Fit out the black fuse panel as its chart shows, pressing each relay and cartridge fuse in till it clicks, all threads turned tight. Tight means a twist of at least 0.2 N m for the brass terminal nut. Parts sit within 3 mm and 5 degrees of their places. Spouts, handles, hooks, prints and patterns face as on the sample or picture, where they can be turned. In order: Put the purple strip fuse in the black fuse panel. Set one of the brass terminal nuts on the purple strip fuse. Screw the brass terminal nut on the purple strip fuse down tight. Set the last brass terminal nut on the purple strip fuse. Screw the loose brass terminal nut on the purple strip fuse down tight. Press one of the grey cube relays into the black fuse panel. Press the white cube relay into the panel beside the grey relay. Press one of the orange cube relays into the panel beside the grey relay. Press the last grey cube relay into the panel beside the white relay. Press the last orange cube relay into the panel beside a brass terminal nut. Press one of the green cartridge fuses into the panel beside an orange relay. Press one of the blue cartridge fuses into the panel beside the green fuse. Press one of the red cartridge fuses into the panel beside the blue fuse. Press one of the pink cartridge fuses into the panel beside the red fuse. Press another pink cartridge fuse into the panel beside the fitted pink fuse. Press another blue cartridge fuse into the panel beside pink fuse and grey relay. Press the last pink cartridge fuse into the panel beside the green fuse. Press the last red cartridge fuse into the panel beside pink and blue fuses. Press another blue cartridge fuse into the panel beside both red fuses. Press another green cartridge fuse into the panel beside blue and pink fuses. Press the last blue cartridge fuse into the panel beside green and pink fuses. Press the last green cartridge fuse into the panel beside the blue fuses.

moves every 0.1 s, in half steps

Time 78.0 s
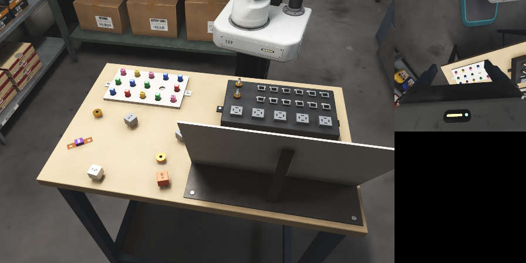C550 R464604493500600500591500459110e547520529

hold
B503500498
B512500491
B525500482
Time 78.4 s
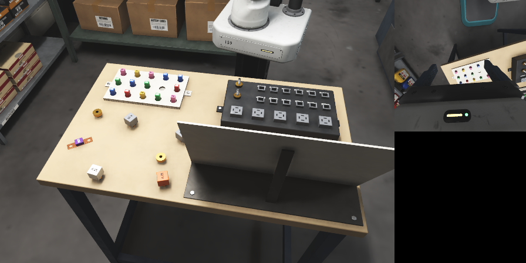C550 R463604491500600499591500459110e546520528

B536499471
R496502496 B543499463
B546499457
B546498454
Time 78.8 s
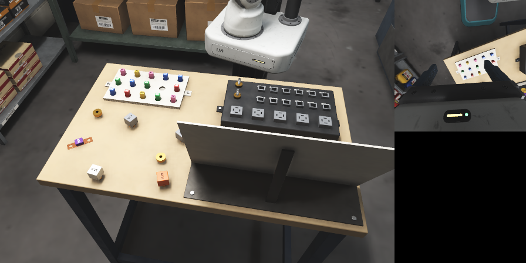C550 R452604481500600500588500453110e538520514

B542498456
B533498461
B521497472
hold
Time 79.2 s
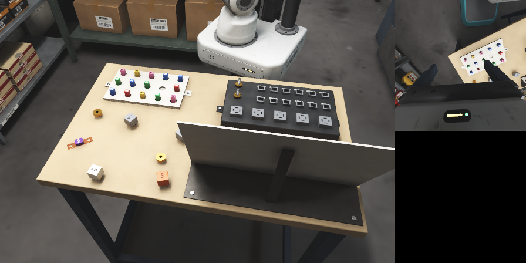C550 R443604478500600500584500446110e531520503

hold
hold
hold
hold
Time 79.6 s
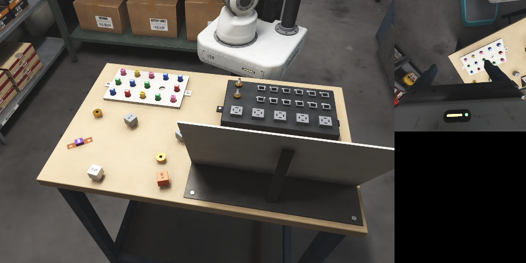C550 R443604479500600500584500446110e531520503

hold
R495512478500494500460 B500500500
R487526453500486500460
R481534441500474500460
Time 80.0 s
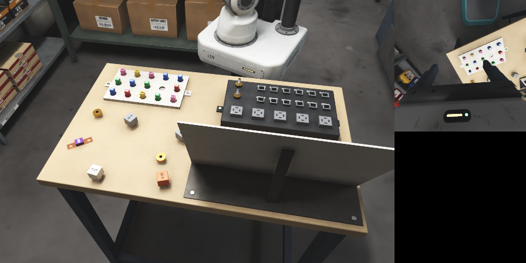C550 R442607473500600500587500451100e528520502

R481532444500466500460
R485528449500460500460
R486526450500460500460
R485526452500460500460
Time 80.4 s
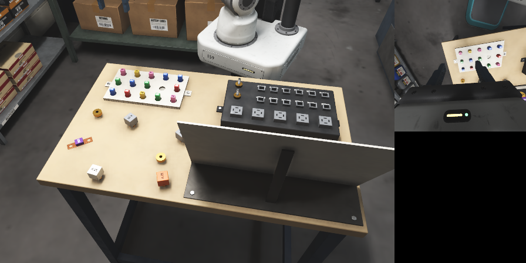C550 R439613463500600500597500476064e520522498

R485526452498460499464
R485526452498458499500
R485528452499460502500
R487526453499460502500
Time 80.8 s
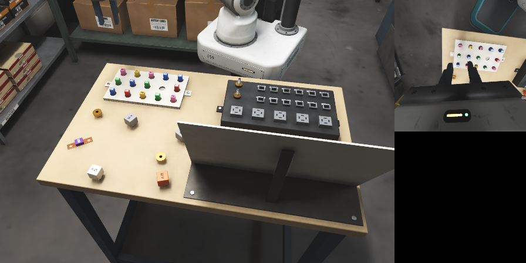C550 R436619453500600500600500504033e513523493

R487526453500460500500
R485526452500460500500
R485528452500460500500
R487526453500460500500
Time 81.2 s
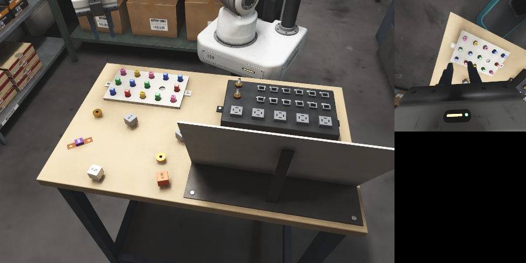C550 R433624443501600500595499532033e507526487

R487526453500458500500
R485526452498458499500
R485526452497460500500
R485526452499460502500
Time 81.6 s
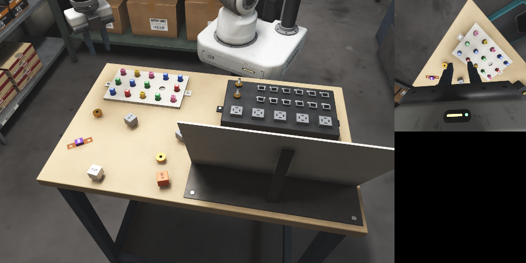C550 R430630434501600500582500558033e501530481

R487526453500460500500
R487526453500460500500
R485526452500460500500
R485526452499460502500
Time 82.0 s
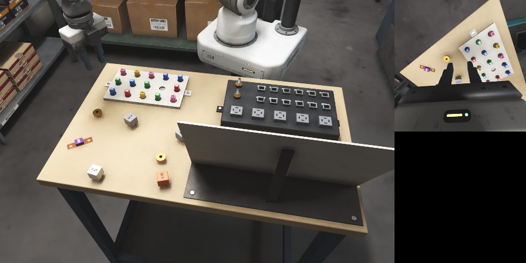C550 R427635424501600501562499578033e495534474

R485528452500460500500
R487528453500460500500
R485526452500460500500
R485524452497460500500
